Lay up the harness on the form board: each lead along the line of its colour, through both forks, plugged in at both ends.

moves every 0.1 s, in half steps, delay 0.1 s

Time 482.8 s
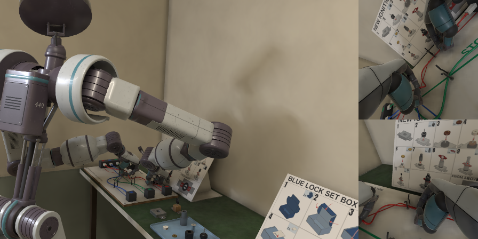C510 R478665706464585538581509557000t524548634i528565636m509556579e542575587 L441663727479593530421502439000t525453634i528436635m509444579e323632666

L501504502496494500500
L500504500496494500500
L500502500497494499500
L500502500497496499500
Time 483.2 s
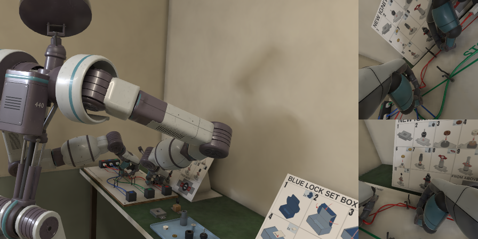C510 R478665706464585538581509557000t524548634i528565636m509556579e542575587 L441663727479594527424501435000t525453634i528436635m509444579e324633665

L501504502497496499500
L501504502497494499500
L500504500497494499500
L500504500497496499500
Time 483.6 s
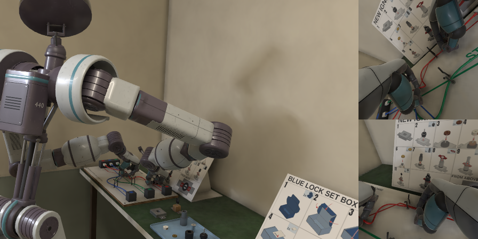C510 R478665706464585538581509557000t524548634i528565636m509556579e542575587 L441664727479595524426500432000t525453634i528436635m509444579e326634664

L500504500497496499500
L500502500496494500500
L501502502496494500500
L501504502497494497500
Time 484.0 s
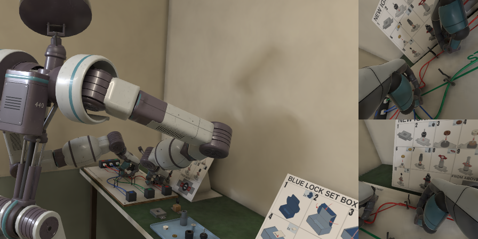C510 R478665706464585538581509557000t524548634i528565636m509556579e542575587 L441664727478595521429499430000t525453634i528436635m509444579e327634664

L501504502497494497500
L500504500497496499500
L500502500497496499500
L500502500
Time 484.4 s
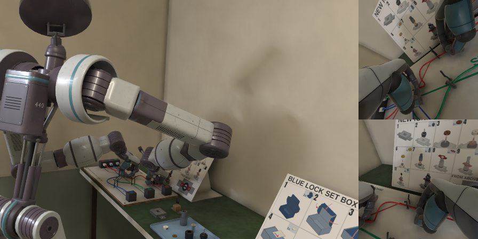C510 R478665706464585538581509557000t524548634i528565636m509556579e542575587 L441665727479596517432498427000t525453634i528436635m509444579e328635663

hold
hold
hold
L502500504499498498500
L502500506497498497500
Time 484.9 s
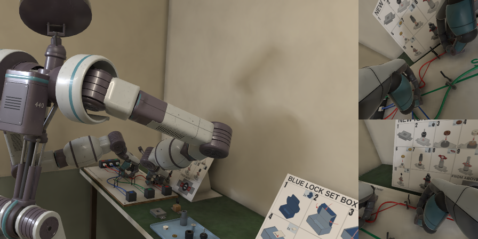C510 R478665706464585538581509557000t524548634i528565636m509556579e542575587 L441665727480597517432498427000t525453634i528436635m509444579e328635663

L503502507494498496500
L504500509494496496500
L503500507495496493500
L502502506496496495500
